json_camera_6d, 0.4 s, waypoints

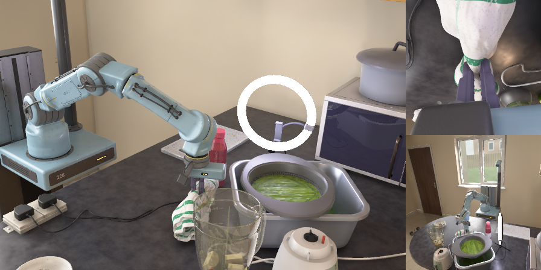R -20 157 1159, -3 91 41, 99 8 -12, 8. Camera 716, 3 -91 -41
{"arm": {"position": [-0.020, 0.157, 1.159], "rotation": [0.140, -0.403, 0.904, 0.990, 0.085, -0.116], "gripper": 0.008}}

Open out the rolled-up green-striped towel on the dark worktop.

{"arm": {"position": [-0.037, 0.127, 1.162], "rotation": [0.335, -0.381, 0.862, 0.942, 0.170, -0.291], "gripper": 0.000}}
